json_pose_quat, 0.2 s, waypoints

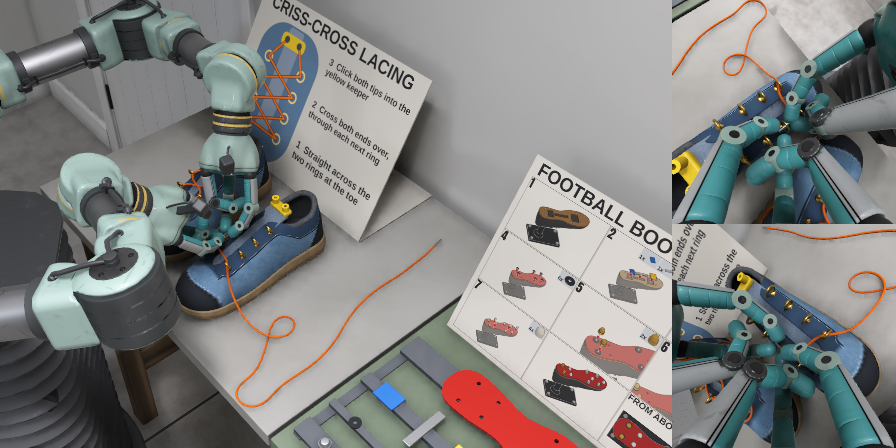R 471 44 97, 65 26 -72, -54 -50 -67, 7, tips 0 24 111, 6 1 145, -5 1 145. L 488 58 99, -15 -49 -86, -87 -34 35, 21, tips 0 -28 102, 12 -7 147, -12 -6 147. Base. Camera 543 -878 1000, 9 71 -70, 99 -13 0
{"right": {"position": [0.471, 0.044, 0.097], "rotation": [0.282, -0.830, 0.413, -0.248], "gripper": 0.007, "thumb": [0.000, 0.024, 0.111], "index": [0.006, 0.001, 0.145], "middle": [-0.005, 0.001, 0.145]}, "left": {"position": [0.488, 0.058, 0.099], "rotation": [0.256, 0.816, -0.514, 0.066], "gripper": 0.021, "thumb": [0.000, -0.028, 0.102], "index": [0.012, -0.007, 0.147], "middle": [-0.012, -0.006, 0.147]}, "base": [0.000, 0.000, 0.000]}

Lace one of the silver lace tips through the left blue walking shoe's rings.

{"right": {"position": [0.470, 0.044, 0.097], "gripper": 0.016, "thumb": [0.000, 0.024, 0.112], "index": [-0.011, -0.003, 0.134], "middle": [0.011, -0.002, 0.135]}, "left": {"position": [0.487, 0.057, 0.097], "thumb": [0.000, -0.028, 0.100], "middle": [-0.013, -0.006, 0.147]}, "base": [0.000, 0.000, -0.001]}
